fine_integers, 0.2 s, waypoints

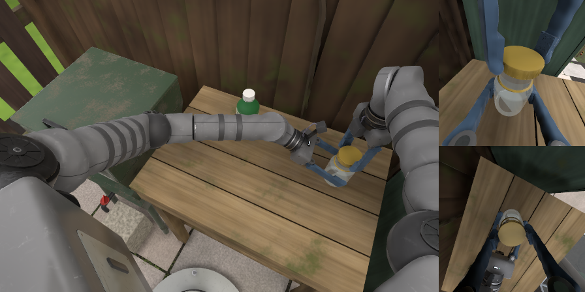R 673 11 140, 0 0 -100, -50 -86 0, 61. L 675 9 50, 44 -79 -43, -87 -49 0, 71. Camera 187 -78 781, 30 45 -84, 78 -62 -5
67260,1074,13982,30315,-8215,41,6108,67491,889,4993,19672,-11567,12375,7058

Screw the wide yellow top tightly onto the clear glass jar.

67340,1192,13382,30311,-8212,36,4805,67503,883,5038,19675,-11560,12371,6085
